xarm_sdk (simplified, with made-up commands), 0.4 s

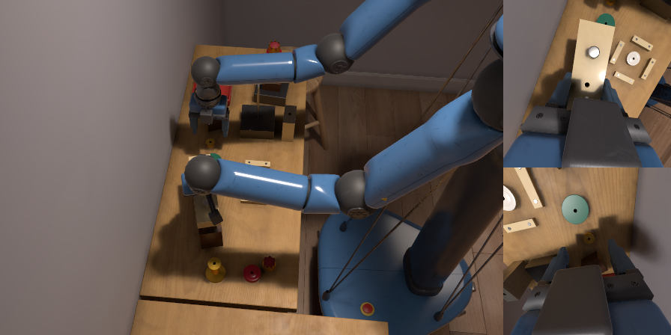R 610 -135 79, 2 0 -100, 100 -6 2, 75. L 599 97 134, 10 -41 -91, -98 -22 0, 56. Base. Camera 450 777 1204, 3 -57 -82, -100 -5 0
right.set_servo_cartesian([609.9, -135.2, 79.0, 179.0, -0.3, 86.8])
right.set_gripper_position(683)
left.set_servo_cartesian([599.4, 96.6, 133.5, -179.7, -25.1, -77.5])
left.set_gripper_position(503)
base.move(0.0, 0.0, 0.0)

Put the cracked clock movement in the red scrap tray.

right.set_servo_cartesian([581.7, -99.1, 119.8, 173.0, -6.4, 61.2])
left.set_servo_cartesian([608.0, 131.1, 185.8, -180.1, -25.5, -76.8])
left.set_gripper_position(413)
